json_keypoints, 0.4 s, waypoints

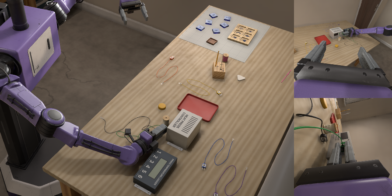R 727 -95 56, 46 89 0, 0 0 100, 15. L 465 315 312, 56 -78 -29, -82 -57 -3, 94. Base. Camera 928 -1169 1275, -18 70 -69, 96 29 4
{"right": {"points": [671.9, -201.6, 55.8, 727.0, -94.9, 38.7, 726.9, -95.0, 73.6]}, "left": {"points": [397.7, 408.5, 346.7, 417.9, 282.6, 309.5, 511.2, 348.1, 313.5]}, "base": [0.0, 0.0, 0.000]}

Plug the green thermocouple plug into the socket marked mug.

{"right": {"points": [672.4, -201.1, 55.8, 729.3, -95.4, 46.0, 729.3, -95.5, 66.0]}, "left": {"points": [399.8, 408.5, 345.9, 419.9, 282.6, 308.7, 513.2, 348.0, 312.5]}, "base": [0.1, 0.0, 0.000]}
